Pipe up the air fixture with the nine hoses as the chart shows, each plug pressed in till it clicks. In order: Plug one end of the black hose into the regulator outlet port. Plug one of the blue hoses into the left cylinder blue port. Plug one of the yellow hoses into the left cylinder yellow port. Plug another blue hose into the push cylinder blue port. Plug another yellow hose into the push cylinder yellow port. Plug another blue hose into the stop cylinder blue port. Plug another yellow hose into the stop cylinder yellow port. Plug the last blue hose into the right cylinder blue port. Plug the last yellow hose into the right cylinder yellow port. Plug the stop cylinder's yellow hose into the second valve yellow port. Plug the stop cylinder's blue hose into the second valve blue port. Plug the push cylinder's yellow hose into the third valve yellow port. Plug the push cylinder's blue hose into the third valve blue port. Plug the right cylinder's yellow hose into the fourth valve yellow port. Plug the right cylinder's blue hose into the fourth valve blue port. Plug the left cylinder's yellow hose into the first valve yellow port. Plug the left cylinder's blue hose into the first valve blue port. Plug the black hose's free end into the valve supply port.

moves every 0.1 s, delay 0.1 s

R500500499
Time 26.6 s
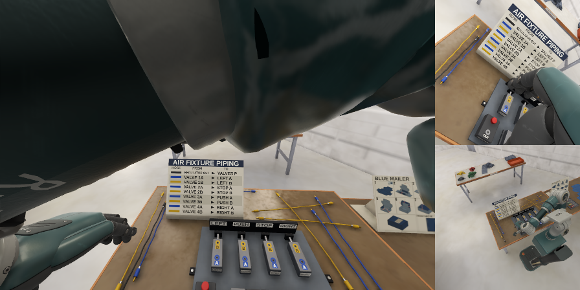C523 R453562275501600500499500600096t515488623i521606624m504606625r487607622l472604602e531489268 E500523

Rm500498500
Ri498500500m500481499r500489501l500498501
Ri496500500m500456485r500458494l502476507
R499500498i495500500m502445462r502437467l506446496
Rm502460457r503450448l507440468
Ri498500500m502483470l505463455
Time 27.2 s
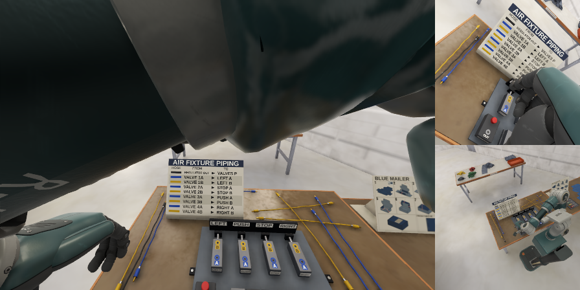C523 R453563275500600500499500600075t515488623i517605624m505552598r489549601l476561605e531489268 E500523

Rl501490465
Rm500499494l500500486
Ri500499500m500500495r500501495l500501494
R500499499t500506501i500494501
R500498499t500511501i500489501e500503506
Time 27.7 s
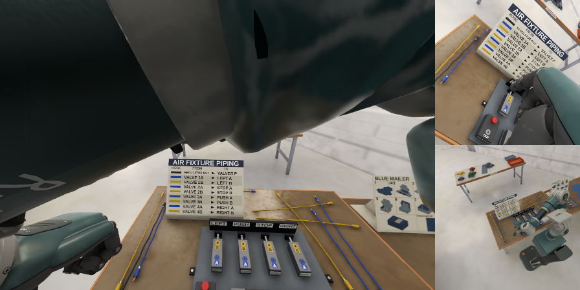C523 R453562275501600500499500600070t515488623i515604624m506543575r490540568l478539561e531489268 E500523

Rt500512501i500486498e500504508
Rt500511499i500486492
Rt500511493i500486484
Rt500513485i500489486
Rt500510484i501490491
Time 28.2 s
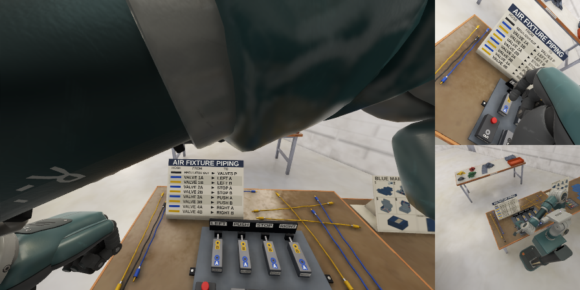C523 R453562275500600500499500600038t515508620i516580613m506543574r490540566l479539560e531490270 E500523

Rt501509489i502490497
Rt501511495i501494499
R499500498t501508499i500498500
Rt500505499i501493498m500500499r500500499l500500499
Rt500498500i500498500m500501500r500500499l501500500
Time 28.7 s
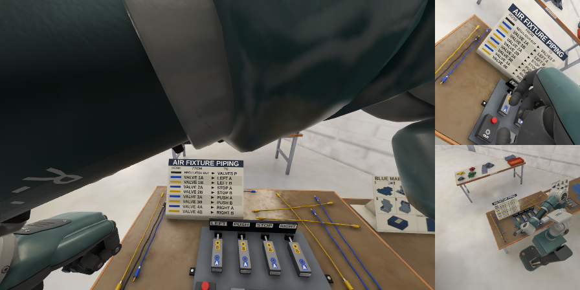C523 R453562275500600500499500600018t517524607i517570607m506543574r490540566l479539560e531490270 E500523

Rt500499500r500501500
Rt500502499i500498500
R499499499t500502500i500501501r500500501
R499494499t500504499i500497499r500500499e500495500
R500486498t501501501i500502501r500499500e500486500
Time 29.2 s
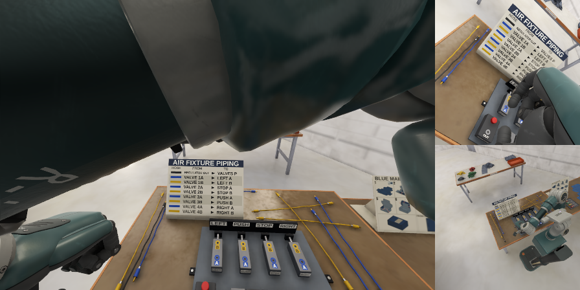C523 R453562275501600500499500600015t517525606i517567607m506544574r490540566l479539560e531490269 E500523

R500479498m500499500e501479500
R500476499e501478500
R499477499e500479500
R499483499r500501500e499480501
R499492499e499488501
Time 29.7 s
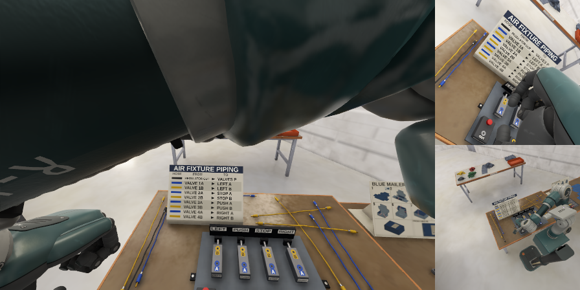C523 R453561275500600500499500600015t517526607i517568608m506543574r490540566l479539560e531491269 E500523

hold
R500500498
hold
hold
hold
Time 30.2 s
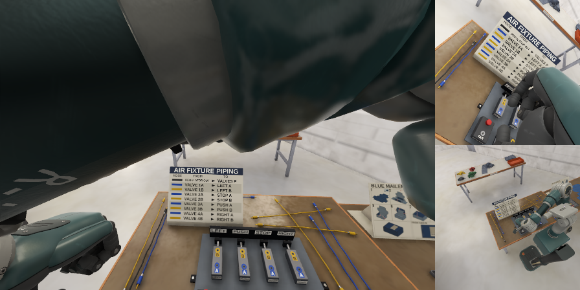C523 R453562274500600500499500600015t517526607i517568608m506543574r490540566l479539560e531490269 E500523

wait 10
Re499505508
R500500499e498511517
Re497514521
hold
hold
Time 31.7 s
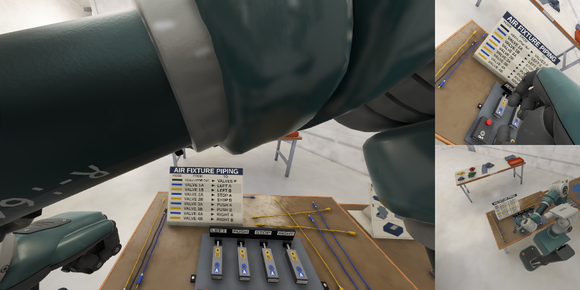C523 R453562275500600500499500600015t517526607i517568608m506543574r490540566l479539560e530494275 E500523

hold
hold
B500502500
B500505500
B500509499
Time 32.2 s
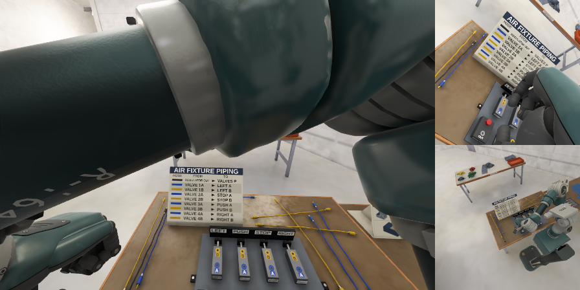C523 R453562274500600500499500600015t517526607i517568608m506543574r490540566l479539560e530494276 E500523

B500512499
B499516498
B499520498
B499524498
R498500499 B499527498
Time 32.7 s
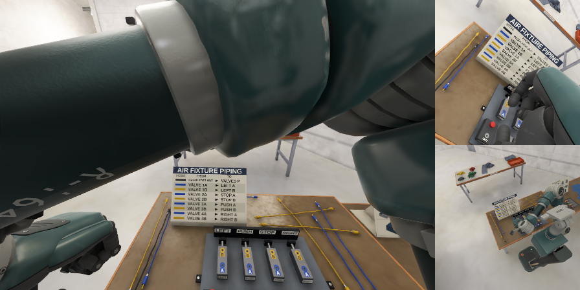C523 R453562274500600500499500600015t517526607i517568608m506543574r490540566l479539560e529494276 E500523

B499530497
B499533497
B499537497
B499540497
B499543496
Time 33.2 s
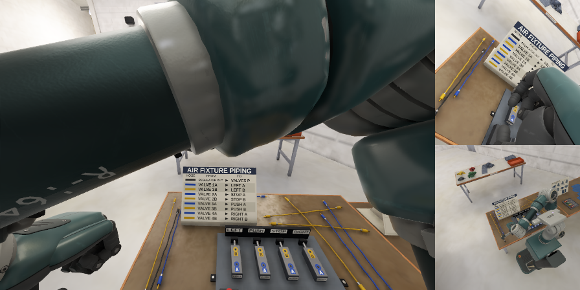C523 R453562275500600500499500600015t517526607i517568608m506543574r490540566l479539560e530494276 E500523

B499545496
B499548496
B499550496
B499553495
B499555495
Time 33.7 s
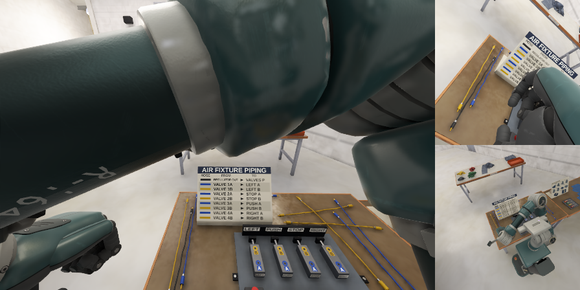C523 R453562275500600500499500600015t517526607i517568608m506543574r490540566l479539560e530494276 E500523

B498557495
B498559495
B498561495
B498562494
B498563494
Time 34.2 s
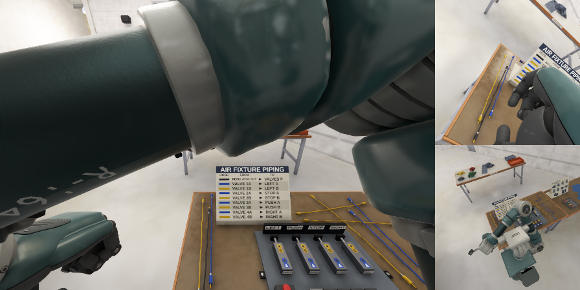C523 R453562275500600500499500600015t517526607i517568608m506543574r490540566l479539560e530494276 E500523

B499563494
B499564495
B498565494
B498566494
B498566494
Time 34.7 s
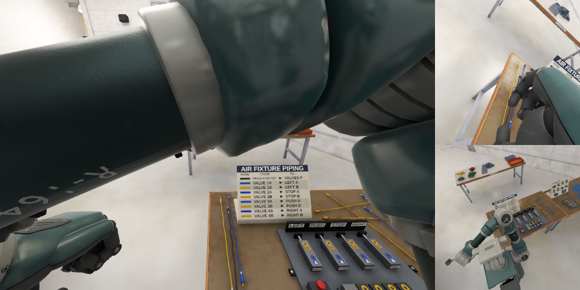C523 R453562275500600500499500600015t517526607i517568608m506543574r490540566l479539560e530494276 E500523

B498566495
B498565494
B499564494
B499564494
B499563495
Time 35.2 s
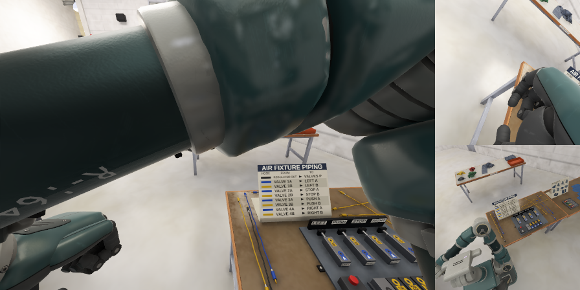C523 R453562275501600500499500600015t517526607i517568608m506543574r490540566l479539560e530494276 E500523

B498562495
B498560495
B498559495
B499557495
B499555495
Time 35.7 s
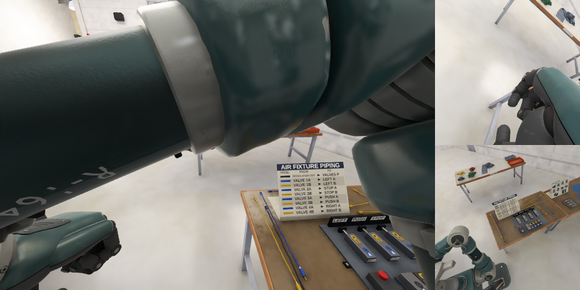C523 R453562275500600500499500600015t517526607i517568608m506543574r490540566l479539560e530494276 E500523

B498552495
B498550495
B499548496
B499546496
B499543496
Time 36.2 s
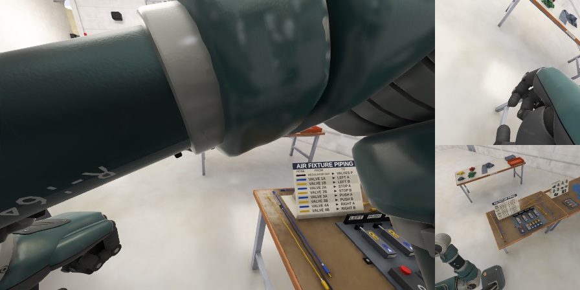C523 R453562275500600500499500600015t517526607i517568608m506543574r490540566l479539560e530494276 E500523

B499540496
B499536497
B499533497
B499530497
B499527498
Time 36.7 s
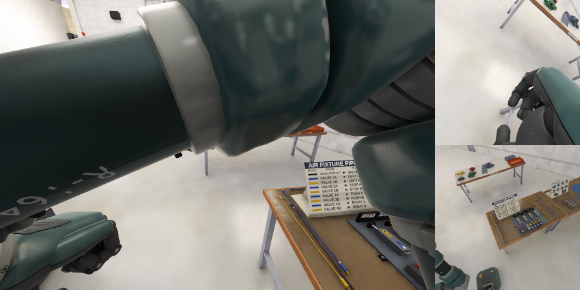C523 R453562275501600500499500600015t517526607i517568608m506543574r490540566l479539560e531494276 E500523

B499523498
B500520498
B500516499
B500512499
B499509499
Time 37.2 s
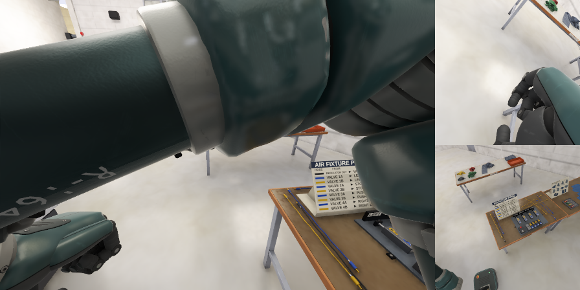C523 R453562275501600500499500600015t517526607i517568608m506543574r490540566l479539560e530494276 E500523

hold
hold
hold
hold
hold
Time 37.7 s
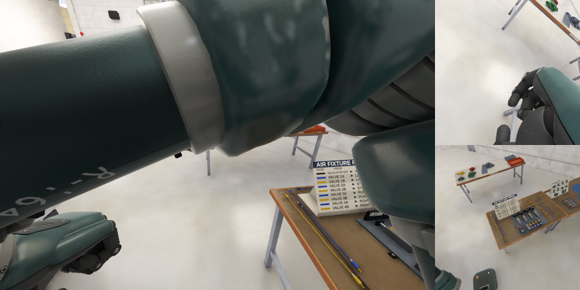C523 R453562275500600500499500600015t517526607i517568608m506543574r490540566l479539560e530494276 E500523

hold
hold
hold
R498500499500499501500
R495500499499497502500
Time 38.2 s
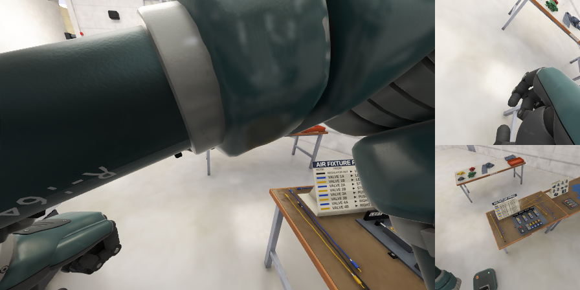C523 R453562275500600500499500600015t517526607i517568608m506543574r490540566l479539560e530494276 E500523

R493501499498496503500
R490501499497495505500
R488500498497493506500
R486499498496492508500
R484499497496491509500
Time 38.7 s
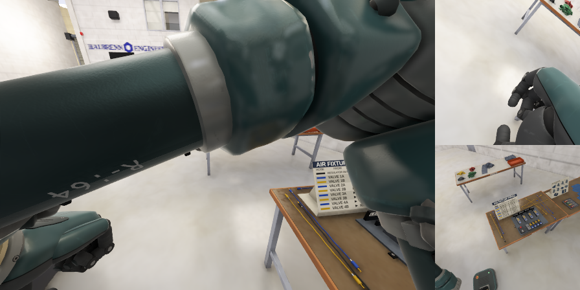C523 R448562274494600495490504599015t517526607i517568608m506543574r490540566l479539560e531497279 E500523

R481498497496489510500
R480496497495488512500
R479494497495487514500
R478492497495486515500
R478489496495485517500
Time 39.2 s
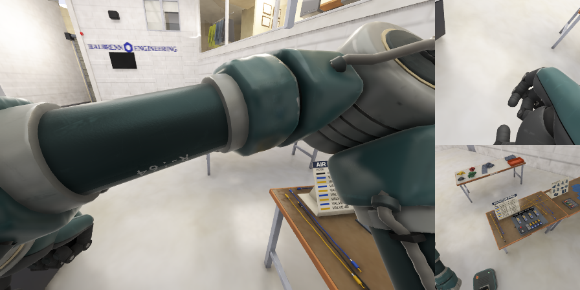C523 R438561273476596483468509594015t517526607i517568608m506543574r490540566l479539560e535504288 E500523

R478486496496485519500
R479483497497484520500e511531524
R481479497497484521500e512535524
R484476499498484523500e513537523
R488473500499484525500
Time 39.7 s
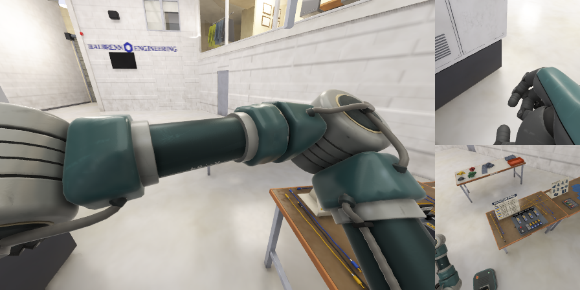C523 R425551270453581465440500580015t517526607i517568608m506543574r490540566l479539560e540518299 E500523

R493472501500485527500
R498470504501486528500
R503469506503487529500
R509470509504489530500
R516472511506490531500
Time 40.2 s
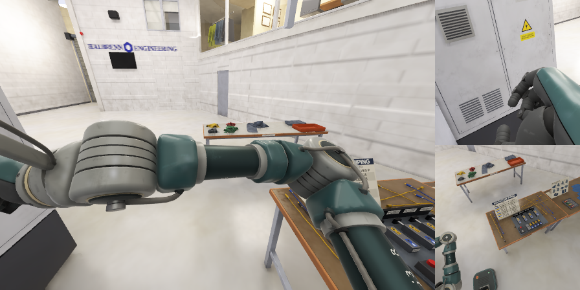C524 R422534271431552449429465561015t517526607i517568608m506543574r490540566l479539560e547540309 E500523

R523475513508492532500
R529479514509494533500
R534486514510496532500
R539493513511498532500
R543499511511499531500e517558488
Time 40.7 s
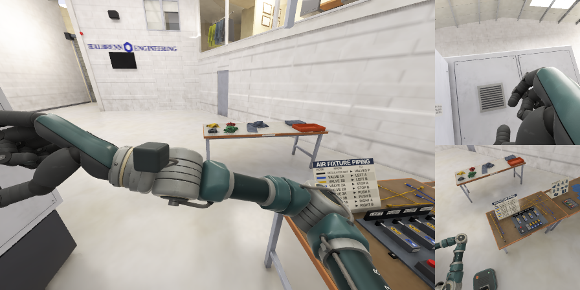C524 R435520278419515444456422543015t517526607i517568608m506543574r490540566l479539560e556569311 E500523

R546505511505498529500e515558483
R548510512495491525500e514555479
R552513518482481522500e512553475
R557516525472471519500e511551471
R562521531467464519500e510548468
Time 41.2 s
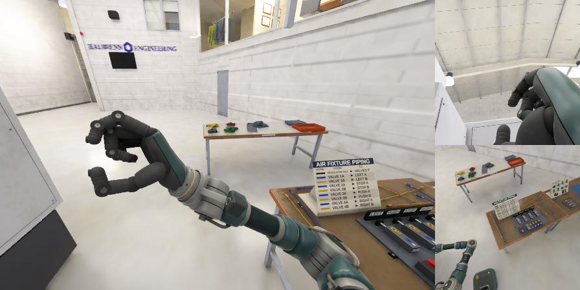C524 R462521287429472436495411545015t517526607i517568608m506543574r490540566l479539560e564599301 E500523

R566528534468462521500e510544465
R571538537472465523500e512541460
R576547539477472523500e517537456
R581554537480481521500e524530452
R586557531483490519500e530522448
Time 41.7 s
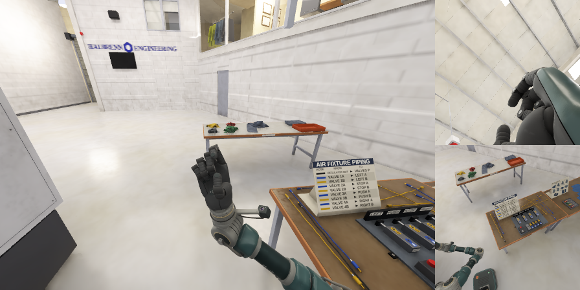C524 R502536307490421439484441579015t517526607i517568608m506543574r490540566l479539560e572622281 E500523

R588558521487496517500e532515446
R588558511490498515500e531508447
R590555502491499516500e531501448
R601548499493499521500e528496452
R606535502496498529500e520494466
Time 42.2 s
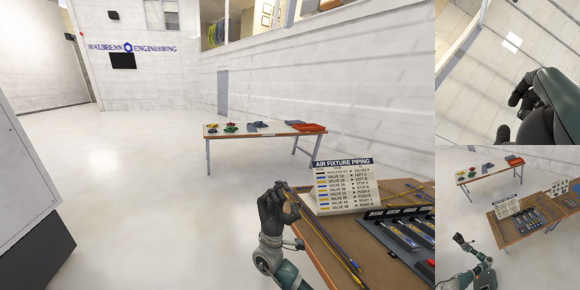C524 R550566318520411460492458590015t517526607i517568608m506543574r490540566l479539560e590628252 E500523

R599523507499497534500e510496483
R585517509502498535500e503499494
R575518507504498535500e501500499
R569522503506498534500e500500500
R564525499508499533500e500499500
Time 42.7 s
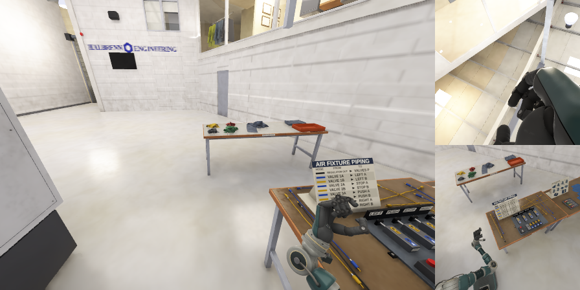C523 R601582322565434462512460591015t518526607i517568608m506543574r490540566l479539560e596626242 E500523

R558527496510500533500e500499501
R550530494512501532500e501499501
R543531493513501530500e501500500
R537531492513502529500e501500500
R531531491513503528500e500499500
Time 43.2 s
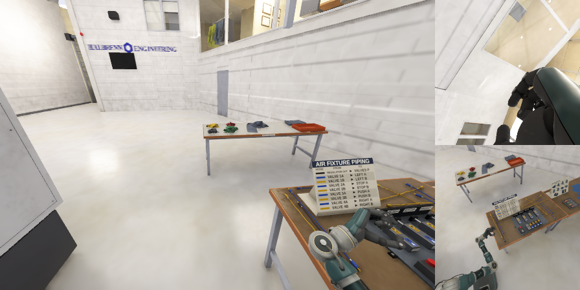C523 R632599320588487454537458583015t518526607i517568608m506543574r490540566l479539560e596626242 E500523

R525530491514503526500e500499500
R520529492514504524500e501499500
R515528492513505522500e501500500
R511525492512505521500e501499500
R508522493512505519500e501499499
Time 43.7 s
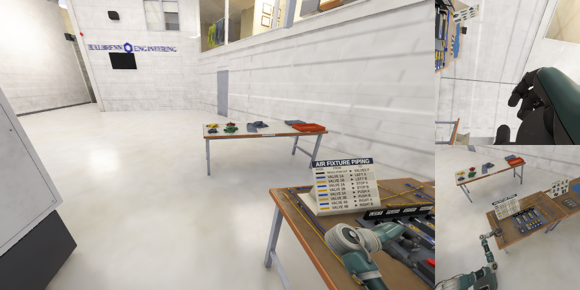C523 R645618315578537450562463570015t518526607i517568608m506543574r490540566l479539560e596626242 E500523

R505520493511505518500e501499500
R503518494510505516500e501500500
R501516495509505515500e500500500
R500513496509505513500e500499500
R499511497508504512500e501499500
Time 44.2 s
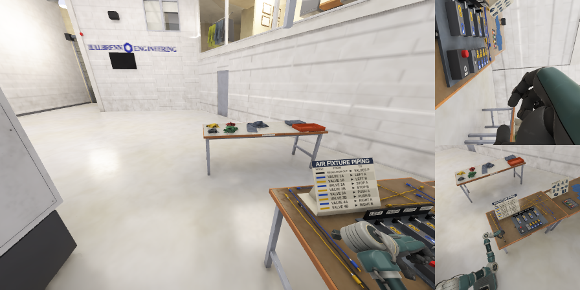C523 R647630313556569454578475557015t518526607i517568608m506543574r490540566l479539560e597626241 E500523

R498510497507504510500e501500500
R498507497506503509500e501500500
R497505498505503507500e500499500
R497504498503502506500e500499500
R498503498502502505500e501499500
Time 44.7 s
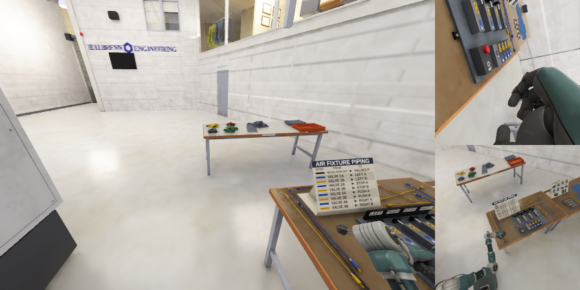C523 R646636312539583460586483549015t518526607i517568608m506543574r490540566l479539560e597625241 E500523

R499502498502501503500
R499500499
hold
hold
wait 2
R498499499
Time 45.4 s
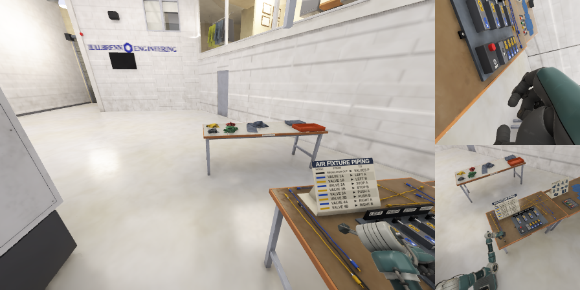C523 R646637312534586461587487547015t518526607i517568608m506543574r490540566l479539560e597625241 E500523

R498498499
hold
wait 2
E495505
E478526
E452556
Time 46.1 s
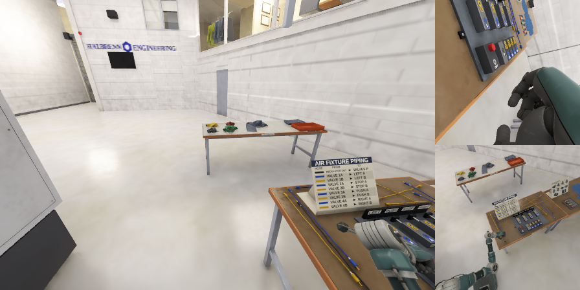C524 R645637313534586462587487548015t518526607i517568608m506543574r490540566l479539560e596625242 E499524

E430583
E422593
E432581
E457552
hold
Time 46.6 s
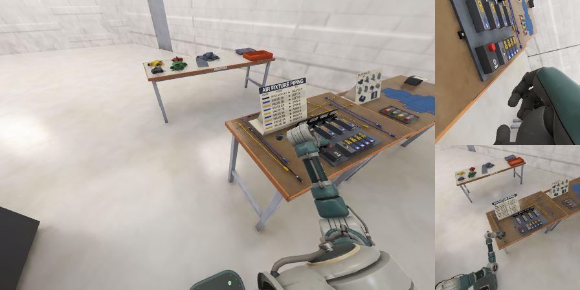C548 R607627361545586475566487574015t518526607i517568608m506543574r490540566l479539560e585616277 E480547

hold
hold
hold
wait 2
R499518497500505504500
R500537496499509507500
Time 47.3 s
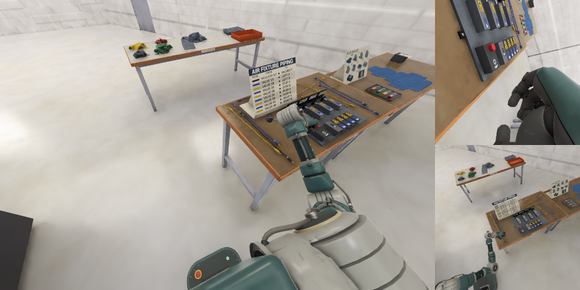C551 R601626366546586477562487577015t518526607i517568608m506543574r490540566l479539560e583615282 E477550

R500544496498510508500
R500543496497510506500
R500543494495510503500
R501542493492509499500
R501537494490507495500
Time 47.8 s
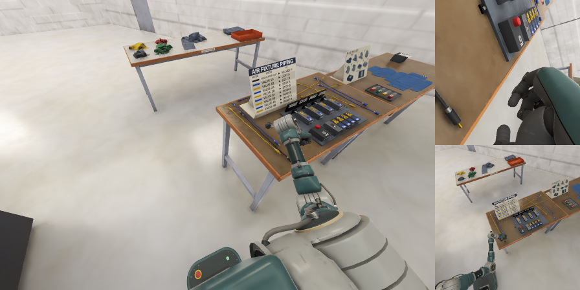C551 R601648364532588465576498565015t518526607i517568608m506543574r490540566l479539560e575620282 E477550

R502529494490505493500
R501516496494502495500
R501504497498500498500
R500499498
hold
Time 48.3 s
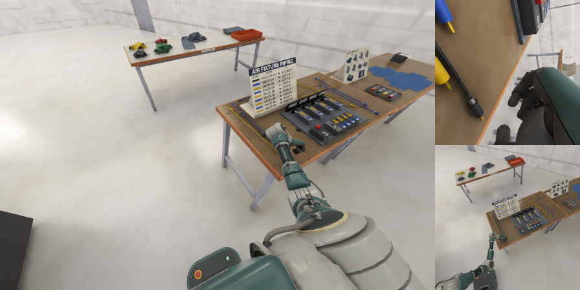C551 R602661361535580452581500559015t518526607i517568608m506543574r490540566l479539560e570620286 E477550

R500500499499500499500
R502505501496501496500
R504510502493501493500
R504517502492501492500
R503521501493501492500
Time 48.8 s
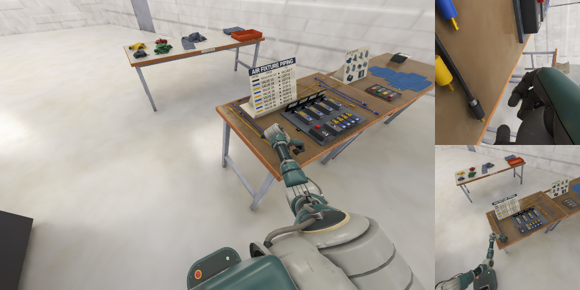C551 R603663362539575447581499558015t518526607i517568608m506543574r490540566l479539560e568619290 E477550

R501514500496500495500
R500504499
R500499498500500500500
hold
hold
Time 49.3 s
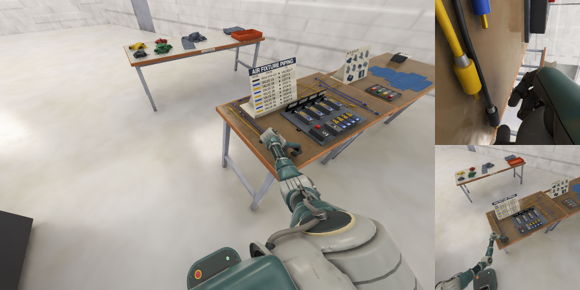C551 R604669363544568441582497558015t518526607i517568608m506543574r490540566l479539560e565617295 E477550

R497506500
R496513500
R497513500
R499509499
hold
